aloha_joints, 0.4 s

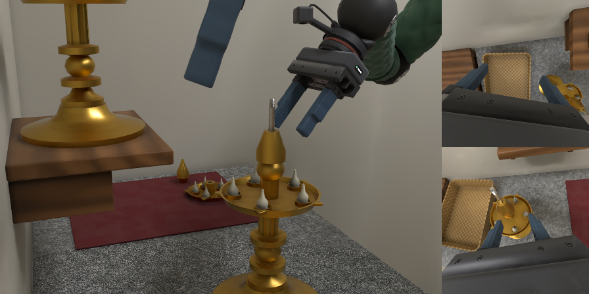R joints 16 42 -42 132 17 -74 39, 623 -140 1037, 63 22 -74, 34 -94 1, 54. L joints 51 33 -51 109 42 -102 40, 803 142 1155, 35 5 -93, -19 -97 -13, 110. Torso joints 916. Base. Camera 876 545 1205, -20 -94 -27, -98 21 0
[0.883, 0.582, -0.894, 1.898, 0.734, -1.786, 0.706, 1.00, 0.279, 0.741, -0.740, 2.297, 0.299, -1.291, 0.682, 0.49, 0.916, 0.000, 0.000, 0.000]

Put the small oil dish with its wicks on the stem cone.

[0.883, 0.581, -0.895, 1.894, 0.734, -1.784, 0.705, 1.00, 0.073, 0.868, -0.631, 2.347, 0.174, -1.245, 0.875, 0.49, 0.916, 0.000, 0.000, 0.000]
